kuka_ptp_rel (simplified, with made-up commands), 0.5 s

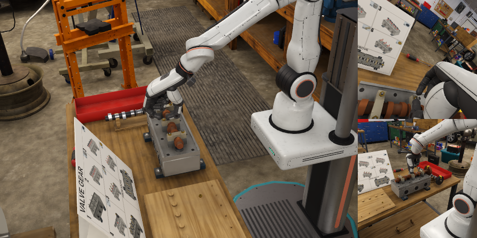R joints -3 -8 126 -39 36 39, 561 -6 153, 0 1 -100, 92 -39 -1, 2, tips 25 49 155, 25 84 157, 9 61 105, -14 57 94, -30 56 84. Torso joints 472. Base. Camera 758 1172 958, -17 -81 -56, -97 24 -5

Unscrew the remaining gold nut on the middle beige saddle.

PTP_REL {A1 -9.88, A2 9.77, A3 -10.12, A4 -20.13, A5 34.40, A6 37.65}
GRIP(2.0)
